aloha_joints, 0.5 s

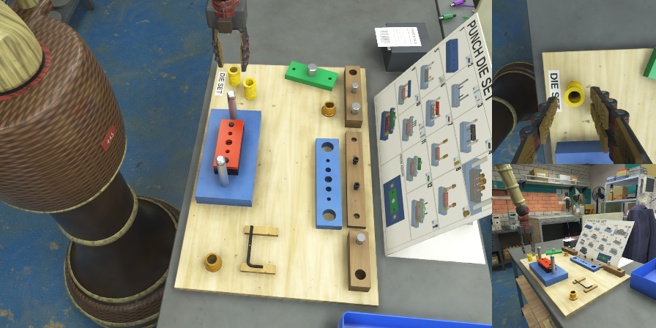R joints -42 17 53 88 0 22 122, 399 329 961, 0 0 -100, 98 18 0, 50. Torso joints 426. Base. Camera 713 -472 1774, -19 51 -84, 96 28 -5
[-0.730, 0.304, 0.921, 1.528, -0.005, 0.380, 2.124, 0.38, 0.426, 0.000, 0.000, 0.000]

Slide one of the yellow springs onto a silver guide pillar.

[-0.730, 0.328, 0.927, 1.511, -0.001, 0.366, 2.121, 0.38, 0.426, 0.000, 0.000, 0.000]
